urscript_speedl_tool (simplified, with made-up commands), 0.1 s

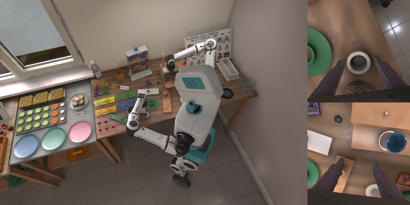R 77 1262 1035, 0 100 0, 97 0 24, 70. L -147 1361 758, 0 100 0, -8 0 -100, 75. Base. Camera 1391, -5 84 54, 100 5 0

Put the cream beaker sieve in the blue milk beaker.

right: speedl(in_tool([0.000, 0.000, 0.000, 0.00, 0.00, 0.00]), a=5)
right: rq_move(116)
left: speedl(in_tool([0.000, 0.000, 0.000, 0.00, 0.00, 0.00]), a=5)
left: rq_move(106)
set_base([0.000, 0.000, 0.00])
